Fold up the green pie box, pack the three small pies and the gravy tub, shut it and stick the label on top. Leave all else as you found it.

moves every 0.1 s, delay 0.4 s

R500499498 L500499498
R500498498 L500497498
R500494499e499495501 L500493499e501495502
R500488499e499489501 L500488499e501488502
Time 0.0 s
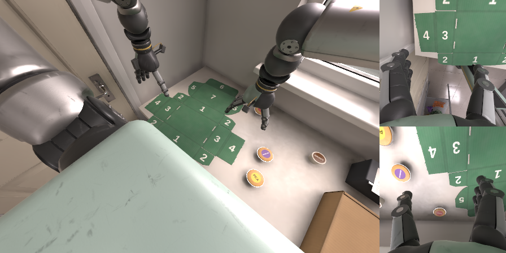C559 R556603322500600499426501567126t500425645i523574647m500574647r477574647e589511259 L461592360501600500574500433126t500576645i523426647m500426647r477426647e404494317 E541558

R500482498e499483501 L500482498e501482503
R500478498e499480501 L500478498e501479502
R500473498e499477500 L500473498e501477500
R500472498e498477500 L500472498e502477499
R501476498e498479501 L500476498e502479500
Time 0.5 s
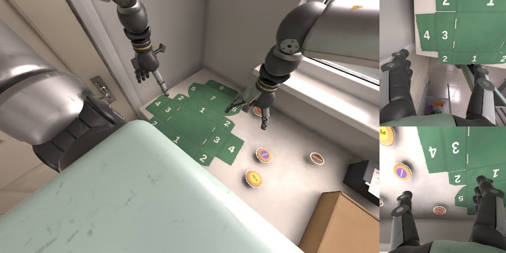C559 R555603322500600499426501567126t500425645i523574647m500574647r477574647e589512259 L461592360501600500574500433126t500576645i523426647m500426647r477426647e404495317 E541558

R501480499e499481501 L500479499e501480502
R500480499e499481502 L500480499e501480503
R500479499e499480502 L500478499e501479502
R500478498e499479501 L500478498e501479502
R500478498e499479501 L500477498e501479502
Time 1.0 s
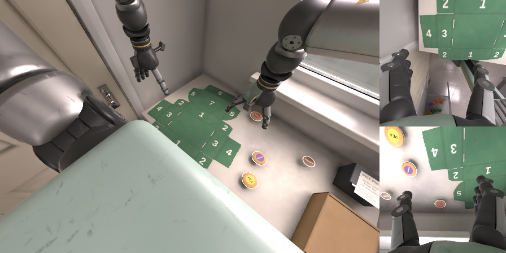C559 R556601322500600499426501567126t500425645i523574647m500574647r477574647e589511259 L461590360501600500574500433126t500576645i523426647m500426647r477426647e404494316 E541558

R500477498e499479501 L500477498e501479502
R500478498e499480501 L500478498e502479502
R500480498e499481502 L500480498e502480503
R500480499e499480502 L500479499e501480503
R500478499e499479501 L500478499e501479502
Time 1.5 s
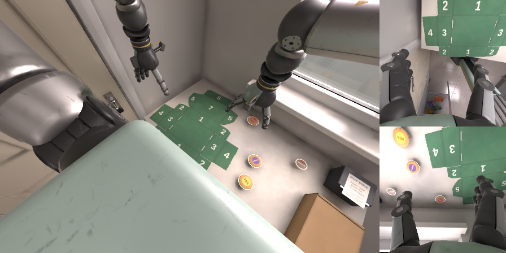C559 R556601322500600499426501567126t500425645i523574647m500574647r477574647e589512259 L461590360501600500574500433126t500576645i523426647m500426647r477426647e404494316 E541558

R500477498e499479501 L500478498e502479501
R500479498e499480501 L500479497e502480502
R500479498e499480501 L500478498e501479502
R500482498e499482502 L500481498e501481504
R500486498e500485503 L500486499e501484505
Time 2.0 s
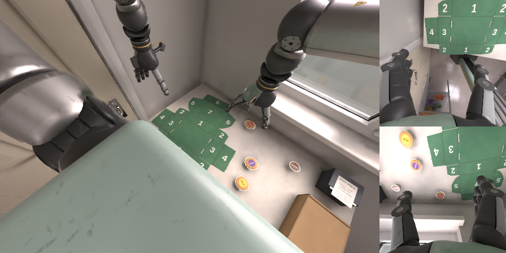C559 R555601322500600499426501567126t500425645i523574647m500574647r477574647e589511259 L461591360501600500574500433126t500576645i523426647m500426647r477426647e404494316 E541558

R500493498e500492502 L500493498e501491505
hold
hold
hold
hold
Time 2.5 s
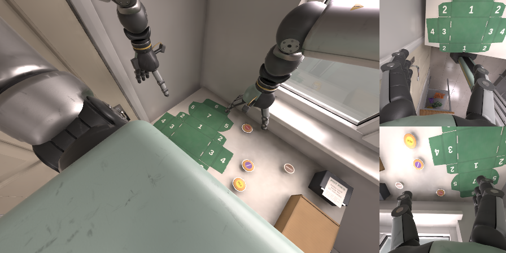C559 R555603322500600499426501567126t500425645i523574647m500574647r477574647e589512259 L461592360501600500574500433126t500576645i523426647m500426647r477426647e404494317 E541558

hold
B496499503
B485498513
B470495527
L496497494 B457492540
R494495492 B448490548
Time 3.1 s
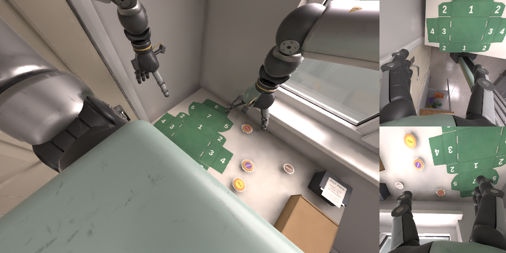C559 R555603322500600499426501567126t500425645i523574647m500574647r477574647e589511259 L461592360501600500574500433126t500576645i523426647m500426647r477426647e404494317 E541558

B445490550
B448491546
B455492540
B469495528
B486497514
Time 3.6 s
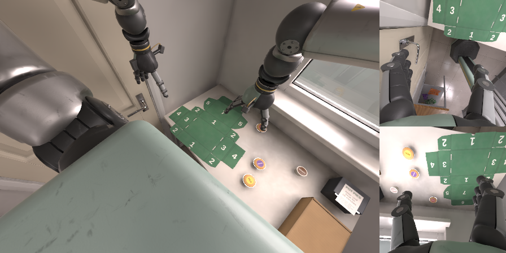C559 R555603321500600499426501567126t500425645i523574647m500574647r477574647e592511258 L460592359501600500574500433126t500576645i523426647m500426647r477426647e406494319 E541558

hold
hold
hold
hold
hold
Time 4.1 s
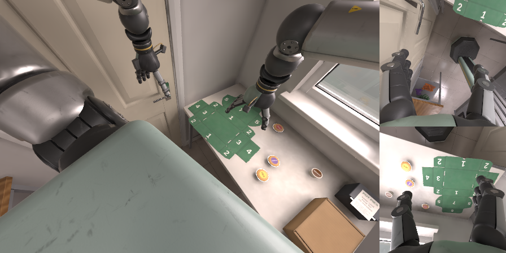C559 R557603323501600500426501567126t500425645i523574647m500574647r477574647e591512261 L462592361501600501574500433126t500576645i523426647m500426647r477426647e406494320 E541558

hold
hold
hold
hold
hold
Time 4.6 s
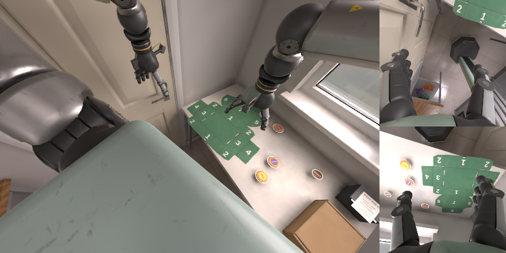C559 R555603322500600499426501567126t500425645i523574647m500574647r477574647e589511259 L461592360501600500574500433126t500576645i523426647m500426647r477426647e403494317 E541558

E488501
E462503
E429505
E402507
E392508
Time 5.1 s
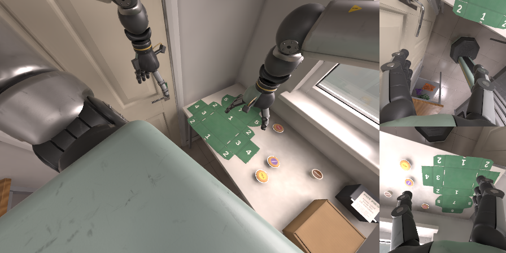C559 R555603322500600499426501567126t500425645i523574647m500574647r477574647e589511259 L461592360500600500575500433126t500576645i523426647m500426647r477426647e403494317 E541558

E403508
E433506
hold
hold
hold
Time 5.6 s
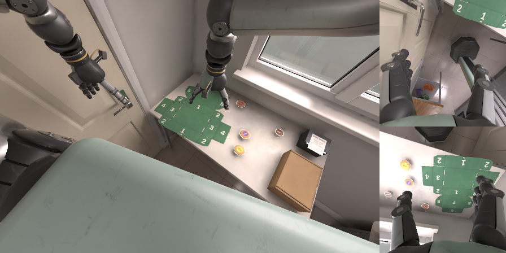C561 R514602339501600499405501531126t500425645i523574647m500574647r477574647e570511295 L413592335500600501595500469126t500576645i523426647m500426647r477426647e377493273 E517560

hold
hold
hold
hold
hold
L500500498501498499500
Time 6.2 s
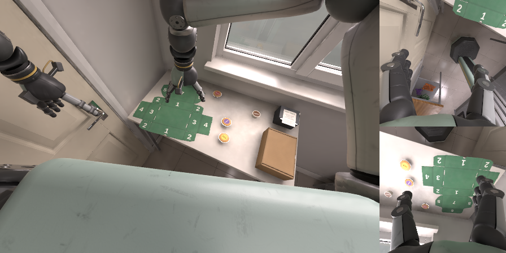C562 R495602341501600500401501514126t500425645i523574647m500574647r477574647e558511307 L396592319500600501599500486126t500576645i523426647m500426647r477426647e372493252 E507561

L500501499501494499500
L499503499501491498500
L498505500502488497500
L498507501502484495500
L499509501502481494500
L500512501501479493500e485523496
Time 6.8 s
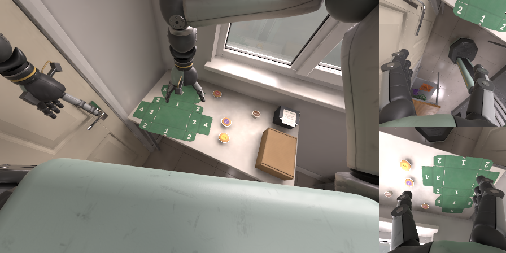C562 R495602341501600500401501514126t500425645i523574647m500574647r477574647e558511307 L395592319502600501600499492126t500576645i523426647m500426647r477426647e371494251 E507561

L501514502501476492500e483528496
L502516504500474491500e484529497
L505519505499472491500e484531499
L509521506498471490500e485534501
L513522507497470488500e487536504
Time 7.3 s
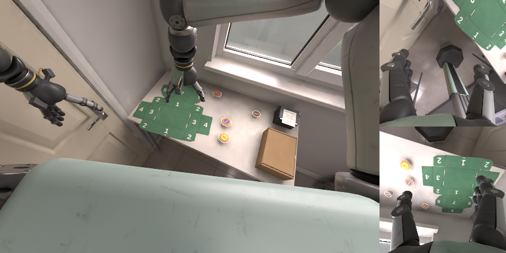C562 R495602341501600500401501514126t500425645i523574647m500574647r477574647e558511307 L395598321512599506596487526126t500576645i523426647m500426647r477426647e365502248 E507561

L517524508495470488500e487539507
L521525510493470488500e488541512
L525525512491470488500e491539517
L529524513490470488500e494538519
L534524514489471488500e497538523
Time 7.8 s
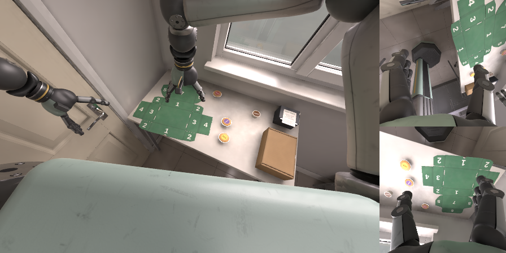C562 R495602341501600500401501514126t500425645i523574647m500574647r477574647e559511307 L399609325527596512564473571126t500576645i523426647m500426647r477426647e357519247 E507561

L538522515488472489500e500536529
L540520515486473491500e503532533
L541518515486475493500e506529536
Re498501500 L541517513486476494500e509523537
L541514513486476496500e511516539
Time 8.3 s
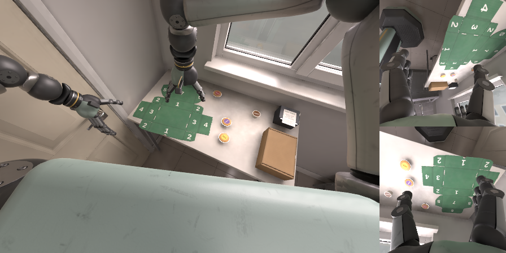C562 R495602341501600500401501514126t500425645i523574647m500574647r477574647e559511307 L414623332541590513511481598126t500576645i523426647m500426647r477426647e353540255 E507561

L539510513487478498500e514511540
L536510510487479500500e516509539
L532509510488480502500e518502539
L529507510489480503500e519498537
L525505511491481504500e520495535
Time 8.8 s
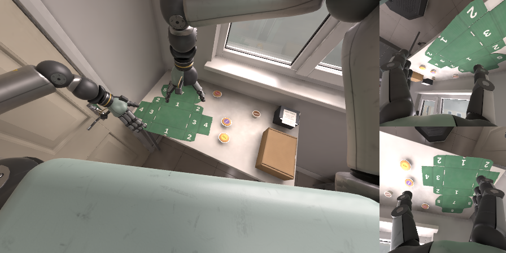C562 R495602341501600500401501514126t500425645i523574647m500574647r477574647e559510307 L436633340546588509465509593126t500576645i523426647m500426647r477426647e357553274 E507561

L521504510493481505500e520492532
L516502510495482506500e519487528
L513501510496483506500e520486527
L509501510497484506500e518485524
L506500510499486506500e518485520
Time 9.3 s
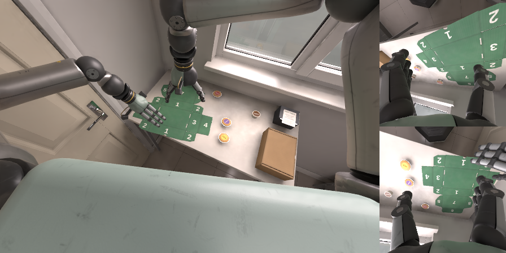C562 R495602341501600500401501514126t500425645i523574647m500574647r477574647e558510307 L452638346539592507433523571126t500576645i523426647m500426647r477426647e367554294 E507561

L503498510500487505500e517486516
L502497508500488504500e514487513
L501498507501490504500e514488512
L500497506501492504500e512490510
L500497505501494503500e510493508
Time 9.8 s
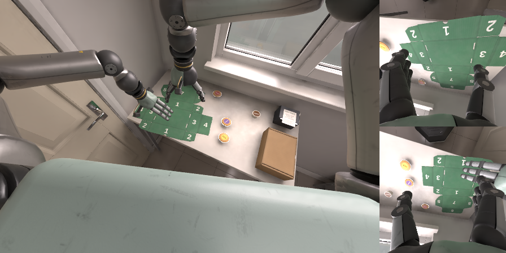C562 R495602341501600500401501514126t500425645i523574647m500574647r477574647e558511307 L456639352526596511413518547126t500576645i523426647m500426647r477426647e377547306 E507561

L500498503501496502500e506495505
hold
L501500499500499500500
hold
hold
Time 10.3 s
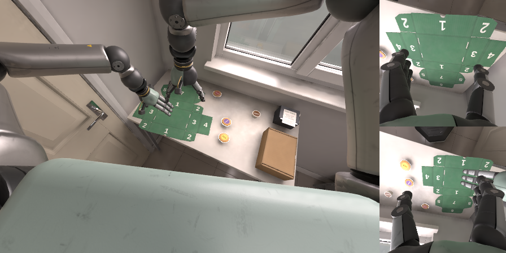C562 R495602341501600500401501514126t500425645i523574647m500574647r477574647e558510307 L456638356518597516406512532126t500576645i523426647m500426647r477426647e383541311 E507561

hold
hold
L501498498
L501498497
L501498497
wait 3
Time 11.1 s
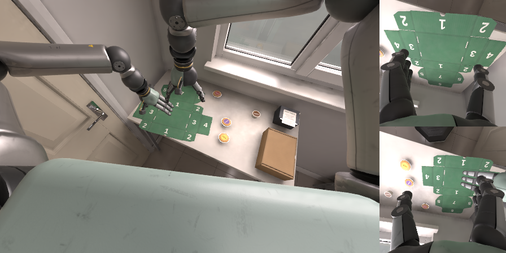C562 R495602341501600500401501514126t500425645i523574647m500574647r477574647e558510307 L456638356518597516406512531126t500576645i523426647m500426647r477426647e384540312 E507561

R505515510502501501500e499506503 L497510516
R509532521504502501500e500516507 L492521534
R512542528504503502500e501525510 L488527545
R512544531504503502500 L488528548
R513544530505503502500 L488528548
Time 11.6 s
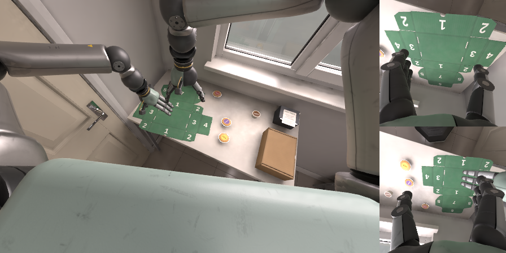C562 R495603341500600500401500514126t500425645i523574647m500574647r477574647e558511307 L456638357518597516406512531126t500576645i523426647m500426647r477426647e384540312 E507561

R512543528506502502500 L488527546e529515520
R512543527506502502500 L487527545
R512543528506503502500 L488526546
R512542528505503502500 L488526543500500500500
R512542528505503502500 L490523539
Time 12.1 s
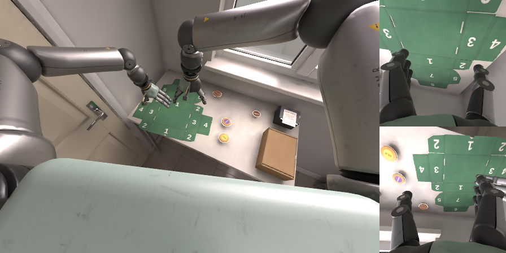C562 R501626356498600507402497519126t500425645i523574647m500574647r477574647e559522311 L450653381518597516406512531126t500576645i523426647m500426647r477426647e393547318 E507561

R512542528505502502500e491532503 L494514524
R511542528505502502500
R510540527506503502500
R509536523505502501500e488542496
R507523515503501501500e491533497 L500498498
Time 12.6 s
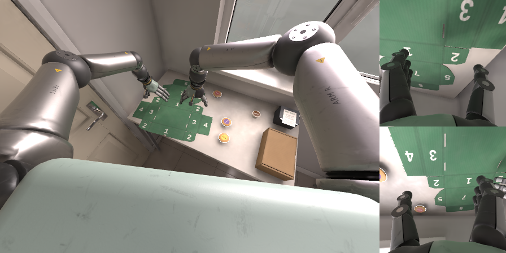C562 R507650372496599516403492524126t500425645i523574647m500574647r477574647e558540314 L444667405518597515406513532126t500576645i523426647m500426647r477426647e414559327 E507561

hold
hold
R501498498501500500500
hold
R501499498
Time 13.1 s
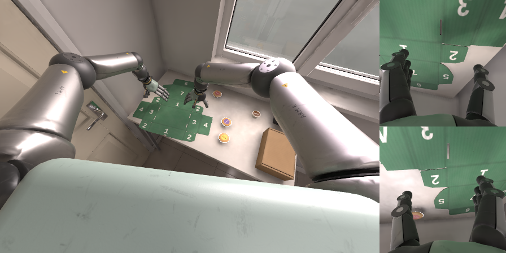C562 R512667385494597523404488526126t500425645i523574647m500574647r477574647e553558314 L443667406518597516406512531126t500576645i523426647m500426647r477426647e416561328 E507561

hold
hold
R502499497
R502498496
hold
hold
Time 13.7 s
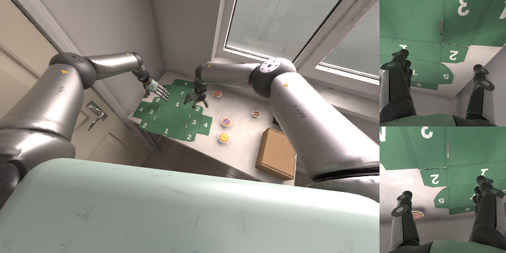C562 R512667385494597523404488526126t500425645i523574647m500574647r477574647e554558315 L443667406518597516406512531126t500576645i523426647m500426647r477426647e416561328 E507561

hold
R499512497 L499511497
R498524496 L498523495
R497528496 L498528494
R498524498500501500500 L498523495
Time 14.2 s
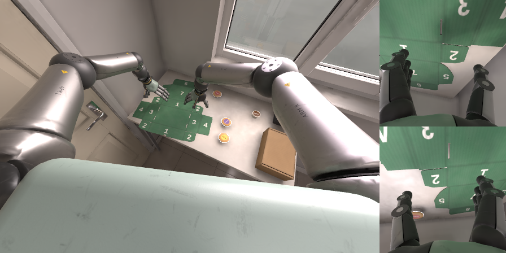C562 R512667385494597524404488526126t500425645i523574647m500574647r477574647e554558315 L443667406518597516406512531126t500576645i523426647m500426647r477426647e416561328 E507561

R499521497 L499519496
R500515497e488523493 L501514497
R502507497 L502507497
L501502497
R501500499
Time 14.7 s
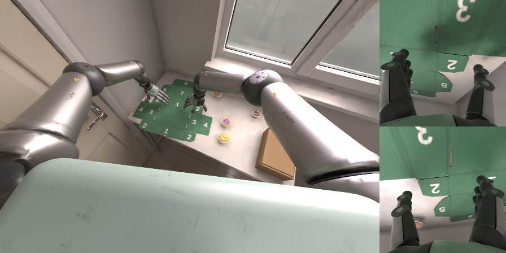C562 R511678384494597523404488527126t500425645i523574647m500574647r477574647e549567313 L442678405518597516406512531126t500576645i523426647m500426647r477426647e419568327 E507561

hold
Lt500498501
hold
Lt500498501
Lt500498501
